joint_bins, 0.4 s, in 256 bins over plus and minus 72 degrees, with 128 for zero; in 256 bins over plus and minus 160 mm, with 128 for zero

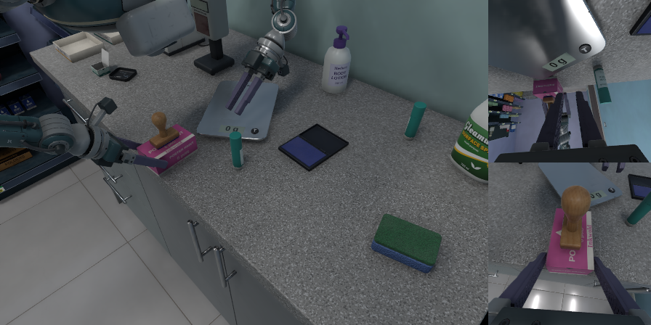R joints 17 74 -87 127 45 -13 155, 125 -106 39, 10 68 -72, 99 -15 0, 80. L joints 82 56 -130 105 -26 32 66, 235 91 96, -14 -78 -62, 98 -19 2, 22. Torso joints 800. Camera 673 -436 569, -45 56 -69, 81 58 -6

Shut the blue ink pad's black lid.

147 153 114 141 188 131 71 255 131 118 135 95 109 151 142 69 127
